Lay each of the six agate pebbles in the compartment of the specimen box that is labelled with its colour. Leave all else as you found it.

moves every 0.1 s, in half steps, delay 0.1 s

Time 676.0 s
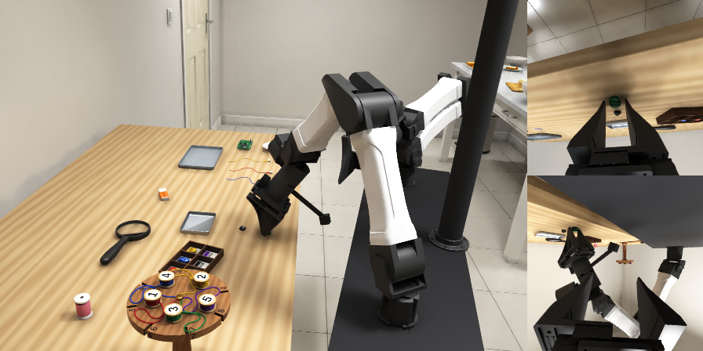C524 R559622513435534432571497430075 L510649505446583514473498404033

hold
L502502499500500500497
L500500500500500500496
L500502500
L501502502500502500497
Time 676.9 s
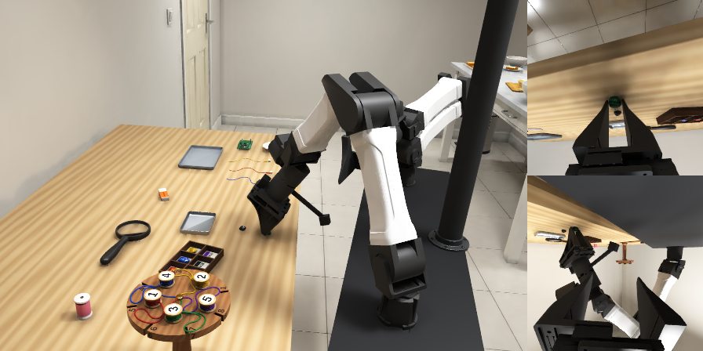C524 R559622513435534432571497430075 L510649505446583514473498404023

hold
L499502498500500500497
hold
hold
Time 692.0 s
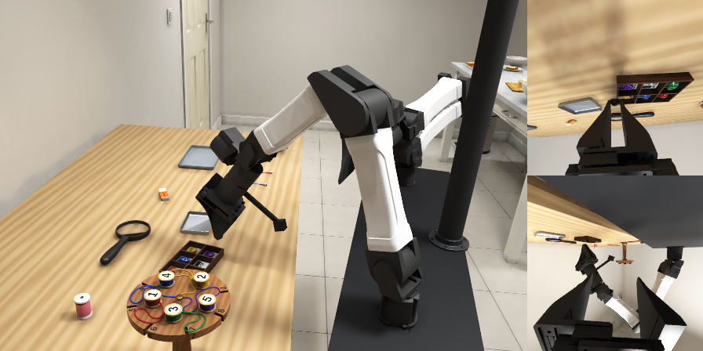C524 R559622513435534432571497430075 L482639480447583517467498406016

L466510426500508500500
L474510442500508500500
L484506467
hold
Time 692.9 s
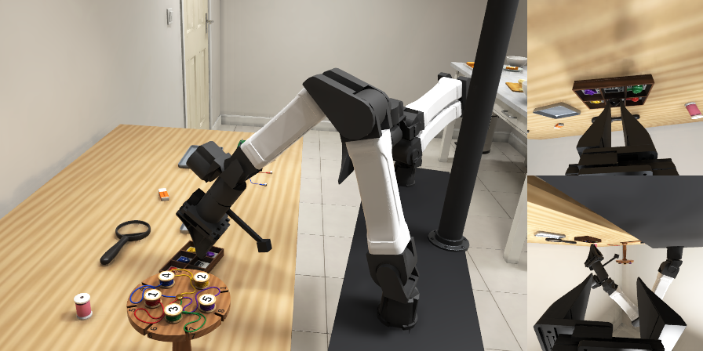C524 R559622513435534432571497430075 L475642466448583519463498407016

L497530502
L500522503
L500514500
hold
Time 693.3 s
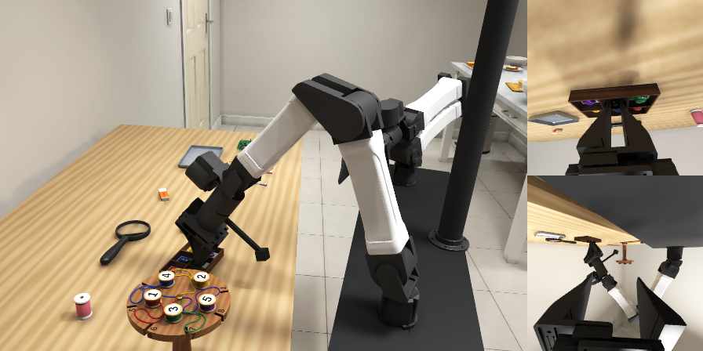C524 R559622513435534432571497430075 L475647466448583519462498407016

hold
hold
L500502503500502500509
hold
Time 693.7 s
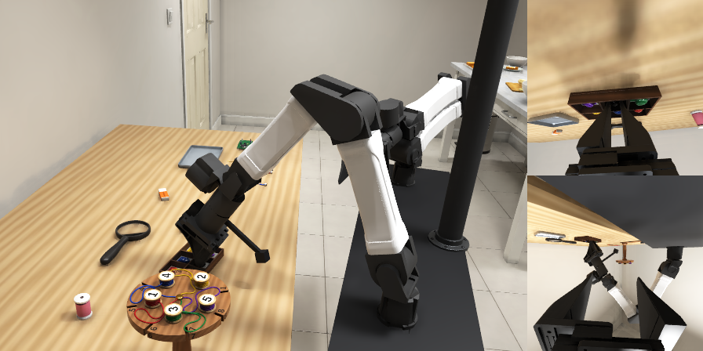C524 R559622513435534432571497430075 L475648466448583519462498407016

hold
hold
L498492501
L498476501
L502456499
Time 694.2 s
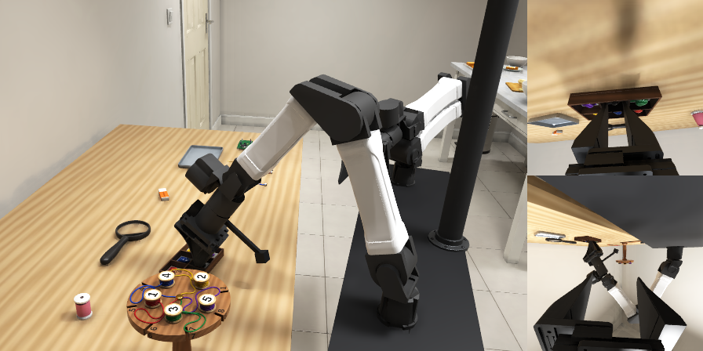C524 R559622513435534432571497430075 L475648466448583519462498407025

L507440495
L517434493
L529434489
L529448489
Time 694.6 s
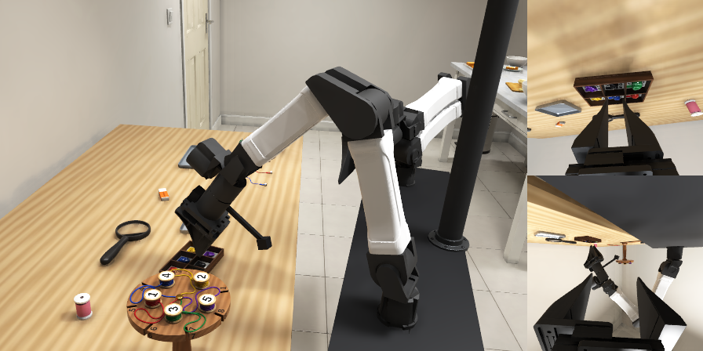C524 R559622513435534432571497430075 L476638465448583520462498408025

L520470494
hold
hold
hold
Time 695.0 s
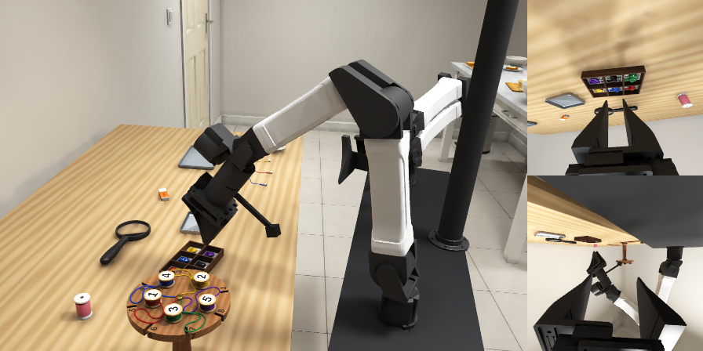C524 R559622513435534432571497430075 L480631464448583520461498408025

L516482489500500497540
L537464477499502496540
L558452464498504494540
L573450454498504494527
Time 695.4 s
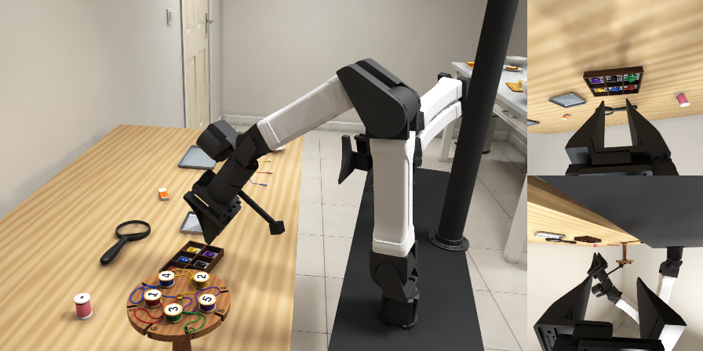C524 R559622513435534432571497430075 L481629463449583520461498408036

L582452446499506496500
L585458443499506496500
L577466449498506494500
L565476460
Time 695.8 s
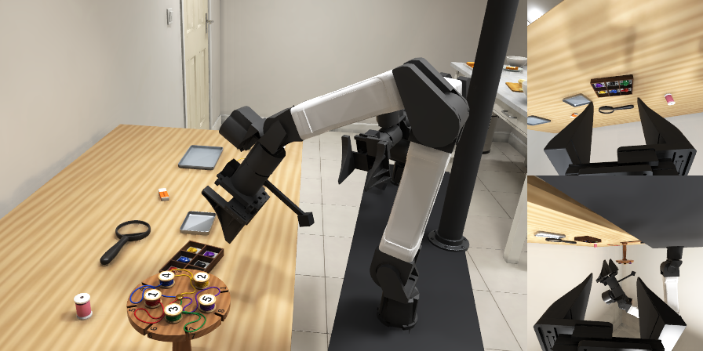C524 R559622513435534432571497430075 L497619453452585521458499409075

L541488474499502496500
hold
L505498497
hold
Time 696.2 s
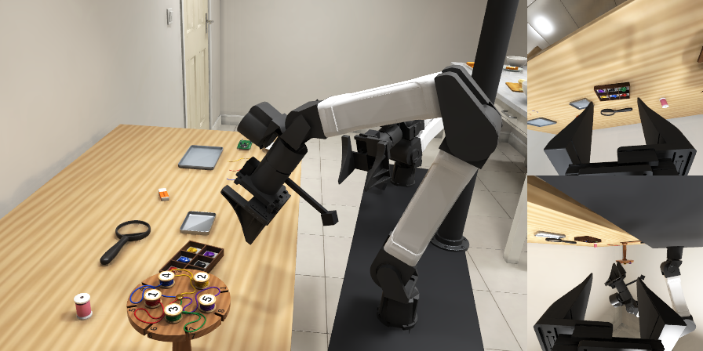C524 R559622513435534432571497430075 L505616448455587521457500410075

hold
hold
hold
hold
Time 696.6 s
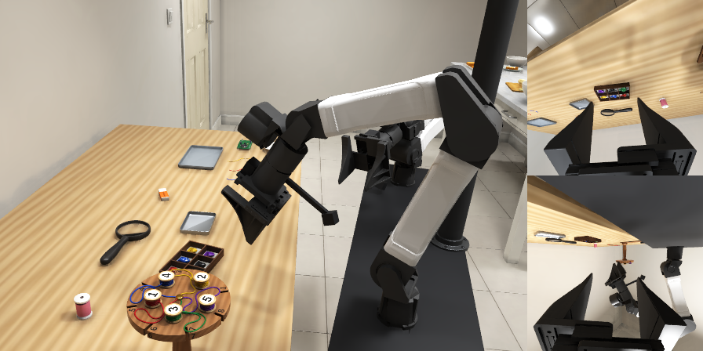C524 R559622513435534432571497430075 L505615448455587521457500410075

hold
hold
hold
hold
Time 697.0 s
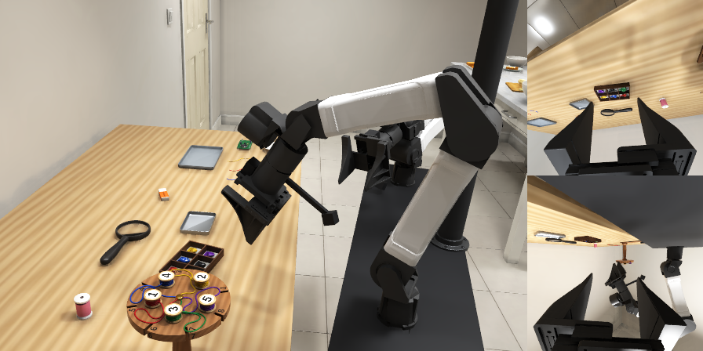C524 R559622513435534432571497430075 L505615448455587521457500410075

done
